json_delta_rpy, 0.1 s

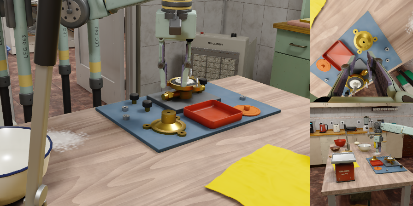R 751 -59 113, 1 0 -100, -71 -70 0, 31. Camera 1341 -631 371, -70 61 -36, 65 76 2

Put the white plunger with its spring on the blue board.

{"arm": {"position": {"x": -11.4, "y": 16.5, "z": 5.9}}}
